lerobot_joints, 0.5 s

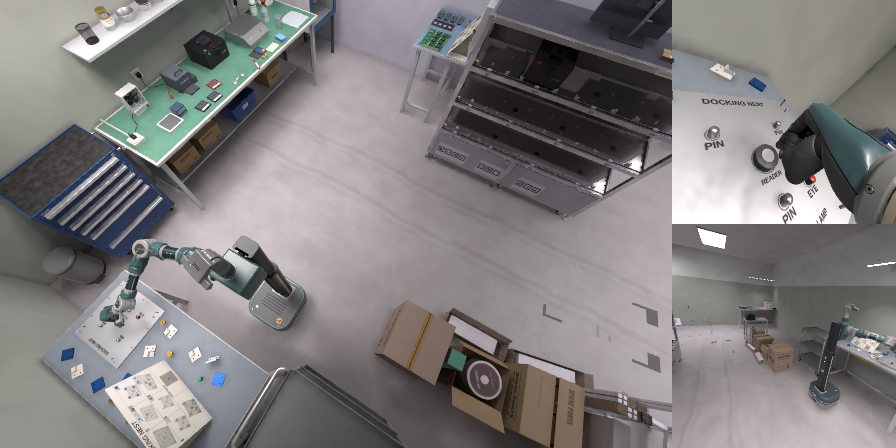R joints 91 75 -118 85 25 -43 100, 591 -561 924, 29 -17 -94, 66 -68 33, 0, tips 21 44 80, 17 48 125, 6 44 75, -10 40 66, -23 38 60. Torso joints 721. Base. Camera 92 603 2585, -36 -21 -91, -51 86 1
{"j1.pos": 91.5, "j2.pos": 75.0, "j3.pos": -117.7, "j4.pos": 84.7, "j5.pos": 25.1, "j6.pos": -43.4, "j7.pos": 99.8, "grip.pos": 0, "thumb_x.pos": 20.7, "thumb_y.pos": 44.0, "thumb_z.pos": 80.3, "index_x.pos": 17.2, "index_y.pos": 47.8, "index_z.pos": 124.5, "middle_x.pos": 6.1, "middle_y.pos": 43.7, "middle_z.pos": 74.8, "ring_x.pos": -10.0, "ring_y.pos": 40.1, "ring_z.pos": 66.4, "little_x.pos": -22.6, "little_y.pos": 38.3, "little_z.pos": 59.8, "t1.pos": 721.0, "forward.pos": 0.0, "left.pos": 0.0, "turn_left.pos": 0.0}

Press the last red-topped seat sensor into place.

{"j1.pos": 91.3, "j2.pos": 81.4, "j3.pos": -117.2, "j4.pos": 86.2, "j5.pos": 24.2, "j6.pos": -39.6, "j7.pos": 97.0, "grip.pos": 0, "thumb_x.pos": 20.7, "thumb_y.pos": 43.9, "thumb_z.pos": 80.3, "index_x.pos": 17.0, "index_y.pos": 47.8, "index_z.pos": 124.8, "middle_x.pos": 6.1, "middle_y.pos": 43.7, "middle_z.pos": 74.7, "ring_x.pos": -10.1, "ring_y.pos": 39.9, "ring_z.pos": 66.1, "little_x.pos": -22.6, "little_y.pos": 38.3, "little_z.pos": 59.8, "t1.pos": 721.1, "forward.pos": 0.0, "left.pos": 0.0, "turn_left.pos": 0.0}
